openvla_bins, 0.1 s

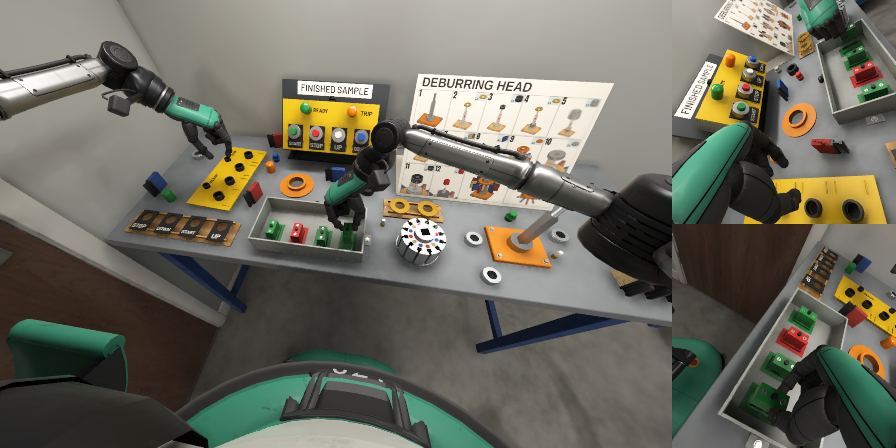R 27 5 521, 19 74 65, -97 2 26, 6, tips 16 31 124, 17 60 125, 6 45 63, -10 43 56, -22 42 51. L -303 -182 576, 1 60 80, -97 18 -13, 15, tips 15 -25 124, 15 -69 125, 6 -43 74, -10 -40 66, -21 -39 59. Base. Head 9 49. Camera 489, -1 -59 -81

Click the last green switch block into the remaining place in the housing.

128 129 130 128 128 128 0 127 124 130 127 132 130 128 128 128 128 128 128 128 128 128 128 128 128 128 128 128 40 128 128 128 128 128 128 128 128 128 128 128 128 128 128 128 128 128 128 128 128
